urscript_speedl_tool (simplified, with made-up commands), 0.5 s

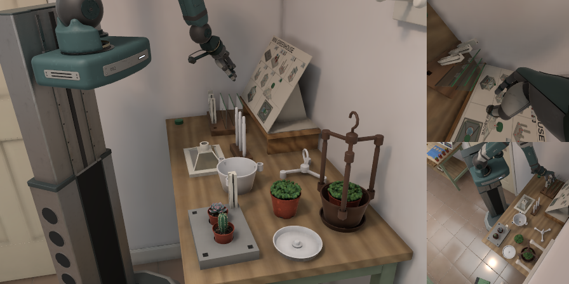R 57 404 1410, 51 86 -9, 17 1 99, 18, tips 15 23 124, 15 70 125, 7 43 74. Base. Camera 652, -2 43 90, 100 5 0

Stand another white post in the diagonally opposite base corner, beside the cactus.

speedl(in_tool([0.180, 0.151, 0.027, -0.18, -0.03, -0.30]), a=5)
rq_move(207)
set_thumb([0.000, 0.000, 0.000])
set_index([0.000, 0.000, 0.000])
set_middle([0.000, 0.000, 0.000])
set_base([0.000, 0.000, 0.000])
